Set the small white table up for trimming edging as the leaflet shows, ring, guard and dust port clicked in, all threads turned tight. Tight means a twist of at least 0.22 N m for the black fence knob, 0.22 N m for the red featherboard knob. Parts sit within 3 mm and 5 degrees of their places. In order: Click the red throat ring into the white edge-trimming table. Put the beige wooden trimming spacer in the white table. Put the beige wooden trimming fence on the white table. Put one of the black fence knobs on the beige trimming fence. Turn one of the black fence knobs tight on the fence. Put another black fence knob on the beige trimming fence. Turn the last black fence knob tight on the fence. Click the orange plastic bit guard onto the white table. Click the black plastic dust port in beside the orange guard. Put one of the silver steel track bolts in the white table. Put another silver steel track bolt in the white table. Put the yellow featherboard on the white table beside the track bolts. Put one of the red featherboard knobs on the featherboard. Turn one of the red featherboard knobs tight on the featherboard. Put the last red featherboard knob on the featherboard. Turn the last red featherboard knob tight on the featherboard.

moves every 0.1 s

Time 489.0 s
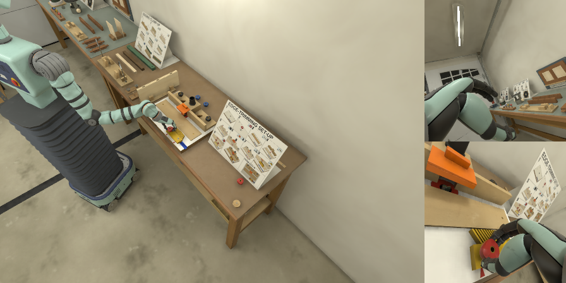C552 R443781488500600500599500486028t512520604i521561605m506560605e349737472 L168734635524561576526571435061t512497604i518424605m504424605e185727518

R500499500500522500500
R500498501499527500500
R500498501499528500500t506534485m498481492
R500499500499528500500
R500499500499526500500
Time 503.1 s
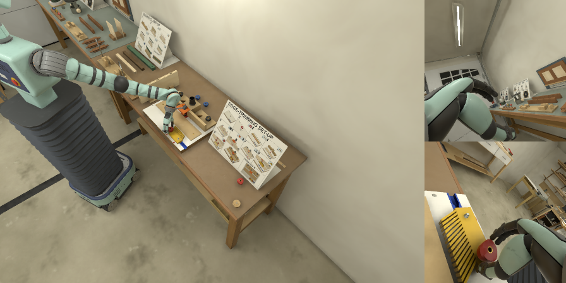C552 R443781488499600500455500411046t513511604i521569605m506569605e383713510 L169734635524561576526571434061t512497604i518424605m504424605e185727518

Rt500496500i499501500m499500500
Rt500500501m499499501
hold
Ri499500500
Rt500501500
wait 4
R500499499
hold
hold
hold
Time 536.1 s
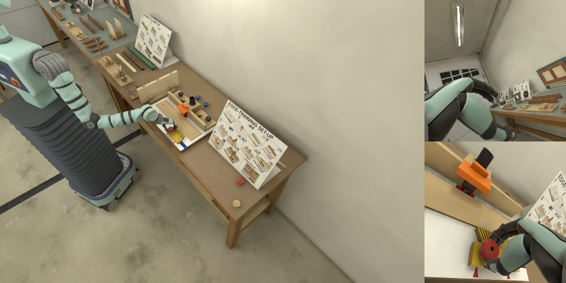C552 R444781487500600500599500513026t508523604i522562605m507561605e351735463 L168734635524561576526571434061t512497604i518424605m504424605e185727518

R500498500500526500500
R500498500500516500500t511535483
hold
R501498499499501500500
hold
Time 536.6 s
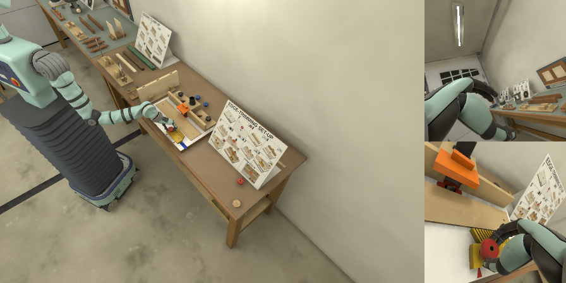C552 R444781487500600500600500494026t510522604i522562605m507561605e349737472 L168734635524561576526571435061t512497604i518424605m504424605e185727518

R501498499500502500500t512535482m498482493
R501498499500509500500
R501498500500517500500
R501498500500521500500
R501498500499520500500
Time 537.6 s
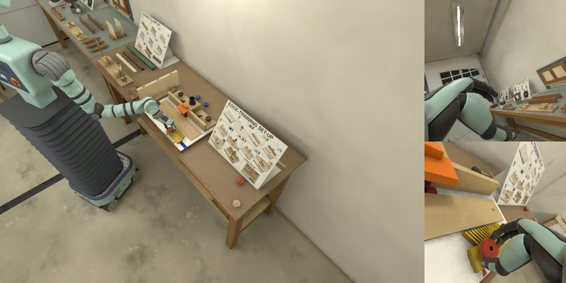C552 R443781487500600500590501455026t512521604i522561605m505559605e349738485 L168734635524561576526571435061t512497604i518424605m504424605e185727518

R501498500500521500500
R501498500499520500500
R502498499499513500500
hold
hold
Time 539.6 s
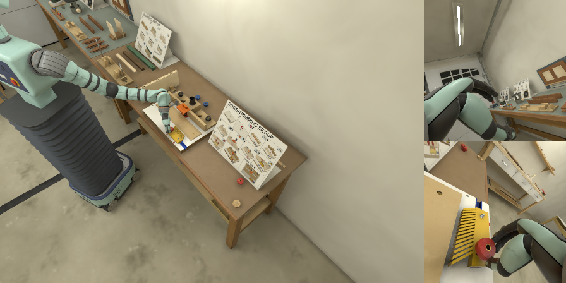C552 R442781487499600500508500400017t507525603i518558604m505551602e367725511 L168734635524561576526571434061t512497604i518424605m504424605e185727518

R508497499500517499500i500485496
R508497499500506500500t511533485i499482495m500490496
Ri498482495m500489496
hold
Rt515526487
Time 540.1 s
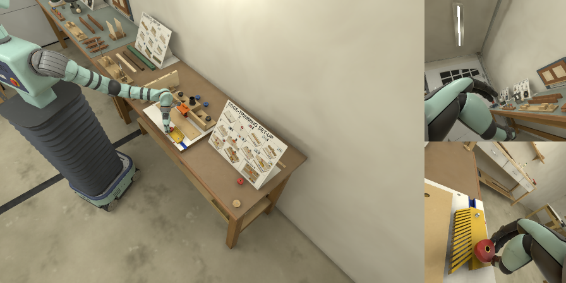C552 R442781487500600499493499400008t501532601i520556605m505550603e371722513 L168734635524561576526571435061t512497604i518424605m504424605e185727518

Rt513516494i499491497m500498498
Rt510492503i500506501m500513502
Rt510475504i500516501m500522503
Rt511473503i500517500m500524502
Rt515475501m500514500
Rt509487499i500505499
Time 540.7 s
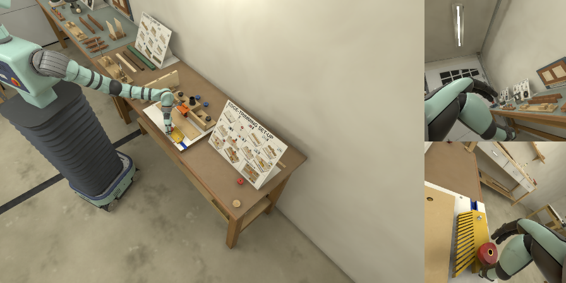C552 R444781487500600500494500400054t511506604i520573605m505573605e372721512 L169734635524561576526571434061t512497604i518424605m504424605e185727518

Rt503497500i500501500
Rt499502500
hold
Rt499502500
hold
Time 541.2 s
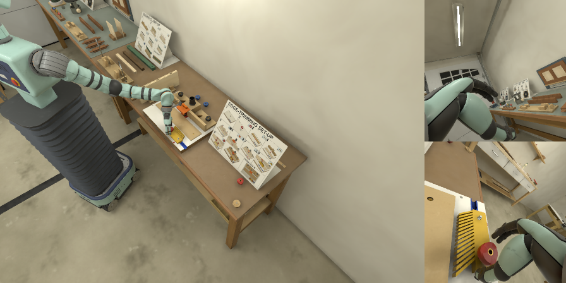C552 R444780487500600500494500400057t513504604i520574605m505574605e372721512 L168734635524561576526571434061t512497604i518424605m504424605e185727518

hold
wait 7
R500498500
R500494500
R500488500
R500482500
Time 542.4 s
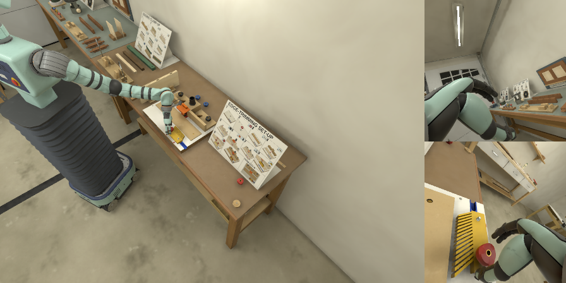C552 R444778487500600500494500400057t513504604i520574605m505574605e372721513 L169734635524561576526571434061t512497604i518424605m504424605e185727518

R500481500
R499487499
hold
R500499500
hold
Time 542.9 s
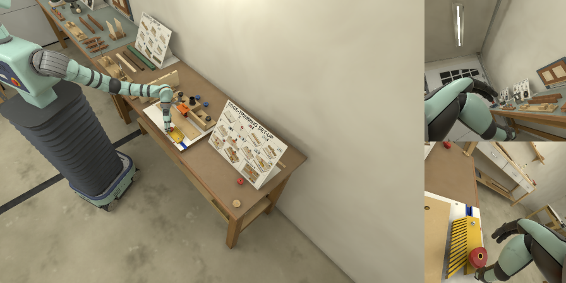C552 R444773487500600500494500400057t513504604i520574605m505574605e371721515 L168734635524561576526571434061t512497604i518424605m504424605e185727518

hold
hold
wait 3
R500499500500496500500t500504500i500498500m500498500
R500499500500490500500t500505500
R500498500500486500500t501517499i500492500m500492499
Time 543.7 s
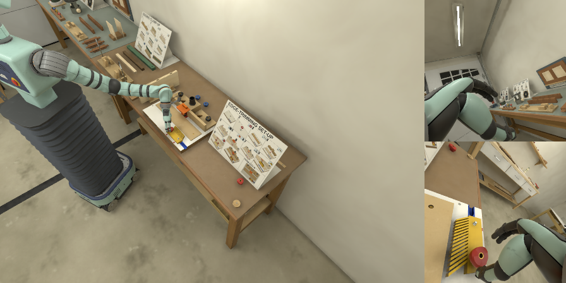C552 R444773487500600500501500400053t513507604i520572605m505573605e369722515 L169734635524561576526571434061t512497604i518424605m504424605e185727518

R500498500500483500500t500502500i500499500m500499500
R500499499500482500500t500513499i500493500m500493500
R500500500500482500500t499494501i500501500m500501501e484514487
R500499500500482500500
R500499500501482500500
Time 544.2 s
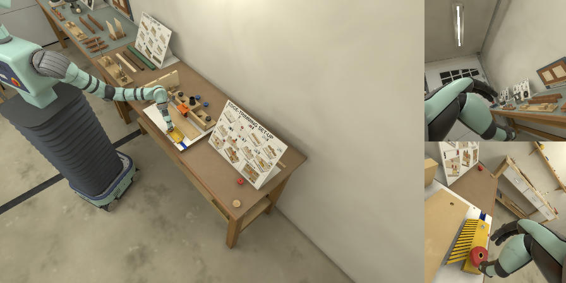C552 R444773487499600499534500406043t513513605i520568605m505569605e361729510 L168734635524561576526571434061t512497604i518424605m504424605e185727518

R500499500501482499500
R500499500500482499500
R500499500500482500500
R500499500500482500500
R500499500500482500500
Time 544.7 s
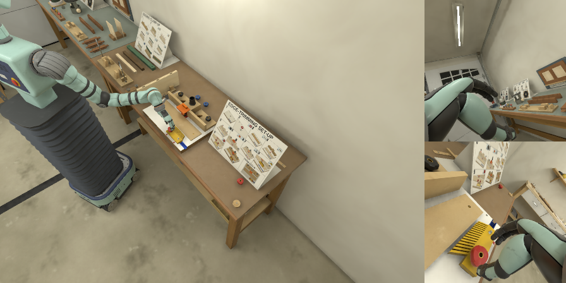C552 R444773488500600500561500421048t512509605i520569605m505570605e354734502 L168734635524561576526571434061t512497604i518424605m504424605e185727518

R500499500501482500500
R500499499501482500500
R500499500500482500500
R501499500500482500500e495504478
R501499500501482500500
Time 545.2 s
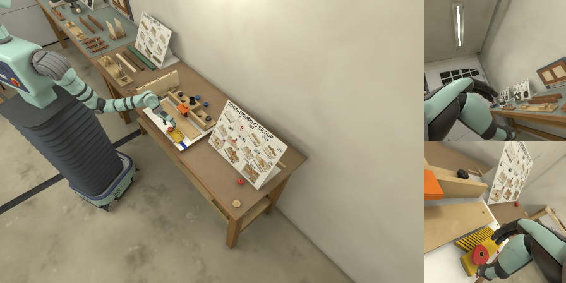C552 R444773488500600499587500450048t512509605i520569605m505570605e350737492 L168734635524561576526571434061t512497604i518424605m504424605e185727518

R500499500501482500500
R500500500500482500500
R501499500501482500500
R501499500501482500500
R500499500500482500500
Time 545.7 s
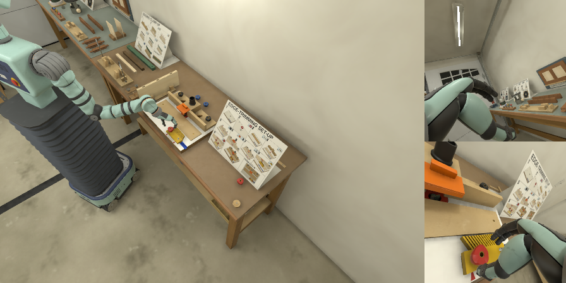C552 R444773488500600500598500479048t512509605i520569605m505570605e349738481 L168734635524561576526571435061t512497604i518424605m504424605e185727518

R500499500500482500500
R500499500501482500500
R501499500501482500500
R501499500501482500500
R500499500501482501500
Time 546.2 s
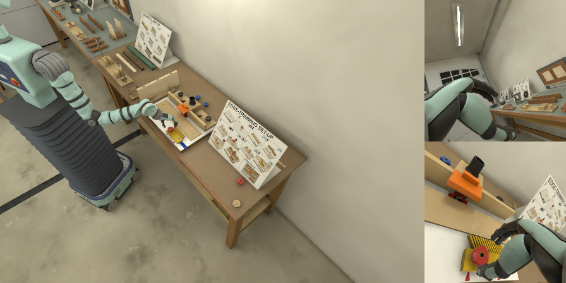C552 R444773488500600500598500517048t512509605i520569605m505570605e350736469 L168734635524561576526571435061t512497604i518424605m504424605e185727518

R500500500500482501500
R501501500500483500500
R501503500501487500500
R500506500501491500500
R500510501
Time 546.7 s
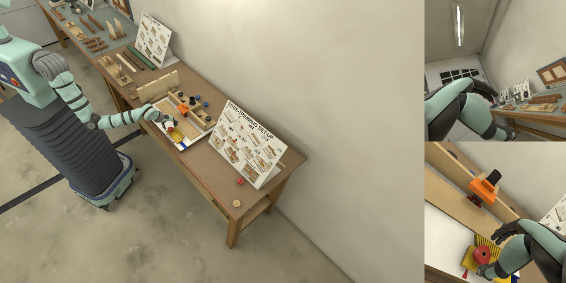C552 R444774488500600500591500542048t512509605i520569605m505570605e353734461 L168734635524561576526571435061t512497604i518424605m504424605e185727518

R500513500500499500500
R500511501
R500508501
R500504500
hold
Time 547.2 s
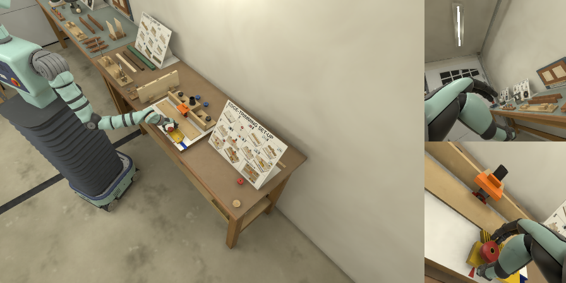C552 R444780488500600500590500544048t512509605i520569605m505570605e353734461 L168734635524561576526571435061t512497604i518424605m504424605e185727518

hold
hold
hold
R501499500
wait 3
Rt500504500i500495500m500495500
hold
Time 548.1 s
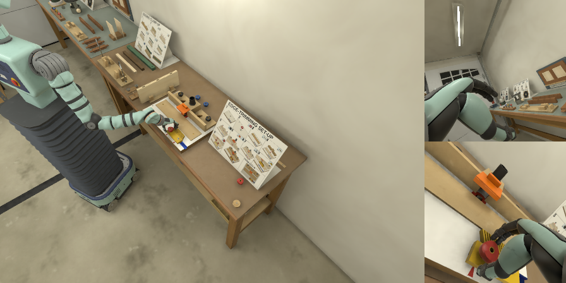C552 R444780488500600500590500544046t512510605i520569605m505569605e353734461 L168734635524561576526571435061t512497604i518424605m504424605e185727518

Rt500505500i500495500m500495500
Rt500504500i500495500m500495500
Rt500504500i500495500m500495500
Rt500505500i500494500m500495500
Rt500505500i500499500m500495500
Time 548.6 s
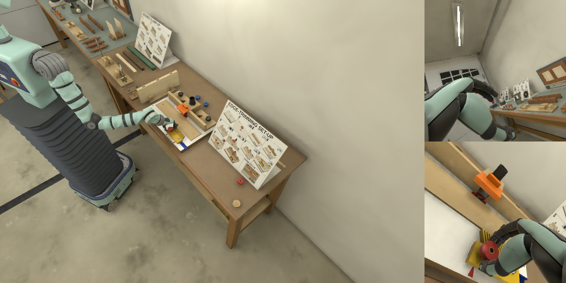C552 R444780488500600500590500544033t513516605i520562606m505561606e353734461 L168734635524561576526571435061t512497604i518424605m504424605e185727518

Rt500501500i500498500m500499500
Rt501514497i499492498m500493498
Rt503527491i498485496m499487495
hold
Rt503527491i498484496m499486495
Rt504529489i498482495m500484494
Rt505533487i498480494m500482493
Rt505536484i498479493m500481492
R500499501
Rt504529489i498482495m499485494
R500499501500506500500t504526491i497485496m499486495
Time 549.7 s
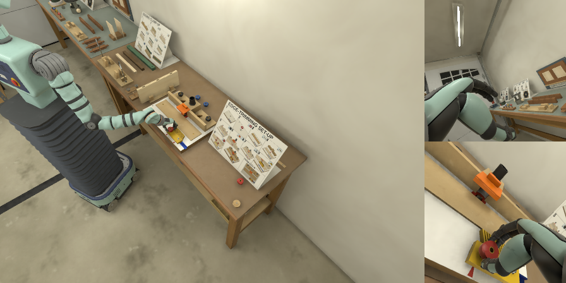C552 R444781488500600500590500543028t512519604i521560605m505559605e353734461 L168734635524561576526571435061t512497604i518424605m504424605e185727518

R500499501500517500500
R500499501500525500500t505528490i497484495
R500499500499528500500t508532488i498482495m499483494
R500499499499528500500t512535486i497481494m499481492
R500499499500528500500t515536484m499479491
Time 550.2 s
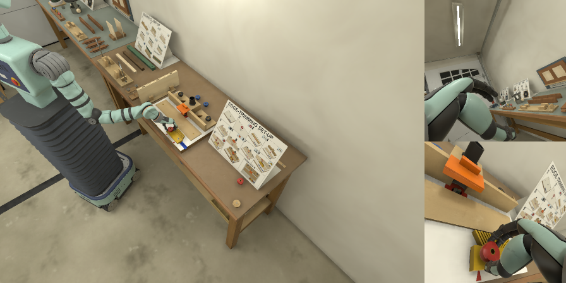C552 R444781488500600500600500503027t505520604i522558605m506560606e349737474 L168734635524561576526571434061t512497604i518424605m504424605e185727518

R500499498500522500500t516536484
R500499498499511500500t517536484i495482494
hold
Rt520536484m497478490
hold
R500499497500507501500t522536483i495482493
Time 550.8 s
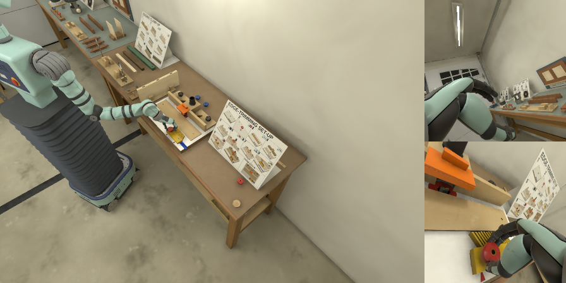C552 R444781489501600500599499485026t503520603i522557605m507561606e348738481 L168734635524561575526571434061t512497604i518424605m504424605e185727518

R500499497500516501500
R499499496499517500500t522537482
R499499497499510500500
R500499500
Rt520537482i495479492
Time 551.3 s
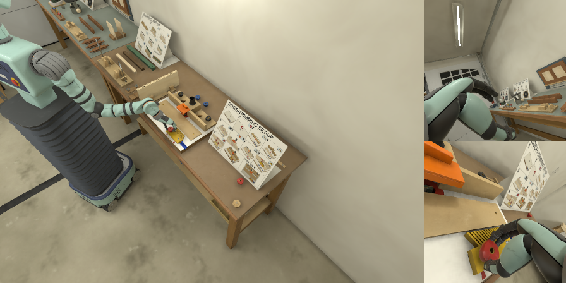C552 R444781488500600500595500467026t507520604i522558605m507560605e348738487 L169734635524561576526571435061t512497604i518424605m504424605e185727518

hold
R500499500500507500500
R500499500500516500500
R500499500500517500500
R500499501500510501500
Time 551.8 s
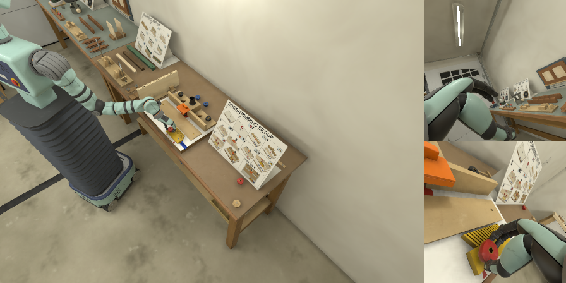C552 R444781487501600500590500456026t506520604i523558605m507559605e349737492 L168734635524561576526571435061t512497604i518424605m504424605e185727518

Ri494478491m498481491
hold
R500499502500502500500
Rt513520495i496488497m498490497
Rt501500500i501500500m501500500
Rt501499500i500501500m501501500
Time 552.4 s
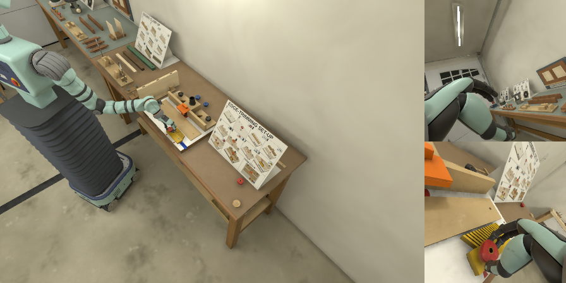C552 R444781487500600500587500452027t504520604i524559605m506559605e350737493 L168734635524561576526571435061t512497604i518424605m504424605e185727518

Rt501498500i500501500m501502500
Rt502498500i500502500m500502500
Rt502497500i500502500m500502500
Rt504491500i499508500m500508500
Rt506489501i497509500m499512500
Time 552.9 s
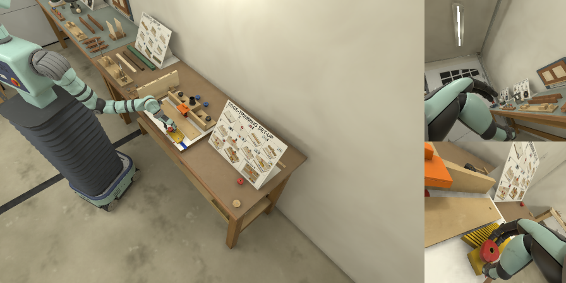C552 R444781488500600500587500451040t507513604i523566605m507566605e350737493 L168734635524561576526571435061t512497604i518424605m504424605e185727518

Rt505494501i497506500m499509500
Rt504498501i498501500m499502500
Rt502501500i499499500m500497500
Rm500497500
Rt501501500
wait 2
